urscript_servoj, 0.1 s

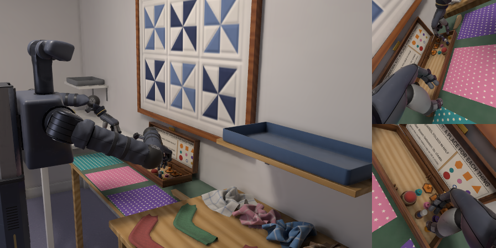R joints 64 17 -77 87 41 -64 43, 586 36 82, 0 0 -100, 88 48 0, 21, tips 15 29 124, 24 65 125, 6 65 125, -10 40 65, -21 40 59. L joints 45 89 -50 115 101 -50 -24, 445 356 177, 0 0 -100, -72 70 0, 29, tips 14 -25 125, 24 -69 125, 7 -69 125, -10 -40 66, -21 -39 60. Torso joints 631. Base. Camera -215 -1473 705, 52 82 -23, 85 -53 1
servoj([1.1203, 0.3018, -1.3522, 1.5228, 0.7104, -1.1237, 0.7534]) # right
rq_move(200) # right
set_thumb([0.015, 0.029, 0.124]) # right
set_index([0.024, 0.065, 0.125]) # right
set_middle([0.006, 0.065, 0.125]) # right
set_ring([-0.010, 0.040, 0.065]) # right
set_little([-0.021, 0.040, 0.059]) # right
servoj([0.7782, 1.5587, -0.8813, 2.0090, 1.7701, -0.8716, -0.4215]) # left
rq_move(177) # left
set_thumb([0.014, -0.025, 0.125]) # left
set_index([0.024, -0.069, 0.125]) # left
set_middle([0.007, -0.069, 0.125]) # left
set_ring([-0.010, -0.040, 0.066]) # left
set_little([-0.021, -0.039, 0.060]) # left
set_torso([0.631])
set_base([0.000, 0.000, 0.0000])

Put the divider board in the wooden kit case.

servoj([1.1176, 0.3874, -1.3213, 1.6201, 0.6956, -1.1907, 0.8197]) # right
rq_move(175) # right
set_thumb([0.015, 0.024, 0.124]) # right
set_index([0.024, 0.069, 0.125]) # right
set_middle([0.006, 0.069, 0.125]) # right
set_little([-0.021, 0.039, 0.059]) # right
set_thumb([0.015, -0.025, 0.125]) # left
set_base([0.000, 0.000, -0.0003])
